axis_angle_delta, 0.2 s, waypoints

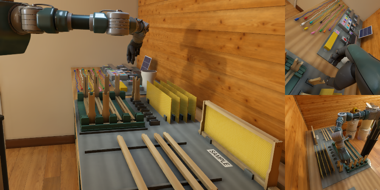R 608 -313 1110, -2 1 -100, 69 73 -1, 34, tips 15 22 124, 24 71 125, 7 71 125, -10 40 66, -22 39 59. Base. Camera -745 -1116 1323, 85 46 -25, 48 -88 3

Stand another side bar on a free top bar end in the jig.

position: 0.8 -1.7 0.6; rotation: -0.09 -0.38 -0.92 2.7; gripper: 3.5; thumb: 0.0 0.0 0.0; index: 0.0 0.0 -0.1; middle: 0.0 0.0 -0.1; ring: 0.0 0.0 0.0; little: 0.0 0.0 0.0
